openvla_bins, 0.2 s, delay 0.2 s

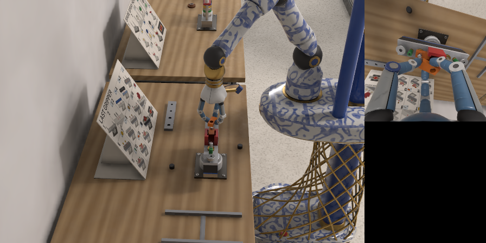R 111 -10 1832, 2 80 60, -37 56 -74, 20, tips 0 -17 145, 16 9 145, -15 8 146. Base. Camera 2142, -2 -80 -60

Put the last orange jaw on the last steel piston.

127 141 125 128 115 118 8 128 128 128 128 128 128 128 128 128 128 128 128
